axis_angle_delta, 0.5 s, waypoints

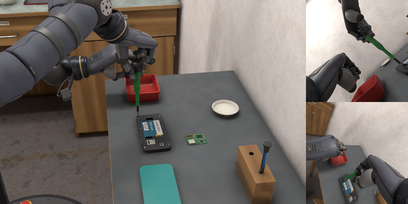R 412 -47 1020, 8 -2 -100, 64 77 4, 3, tips 16 34 124, 16 59 125, 6 45 63, -10 43 56, -22 42 50. L 404 64 963, 84 25 -49, -51 3 -86, 0, tips 21 -44 80, 18 -48 125, 6 -43 74, -10 -40 67, -22 -39 60. Base. Camera 509 -868 1489, -6 83 -56, 100 7 -1

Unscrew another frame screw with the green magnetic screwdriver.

right position: 0.0 0.0 -0.3; rotation: 0.00 0.01 1.00 31.1; gripper: 0.0; thumb: 0.2 1.8 -0.6; index: 0.4 -1.8 -0.8; middle: 0.0 0.0 0.0; ring: 0.0 -0.1 0.0; little: 0.1 -0.1 0.1
left position: 0.0 0.0 0.0; thumb: 0.0 0.0 -0.1; index: 0.0 0.1 0.0; middle: 0.0 0.0 0.0; ring: 0.0 0.0 0.0; little: 0.0 0.0 0.0
base: 0.1 0.0 0.0
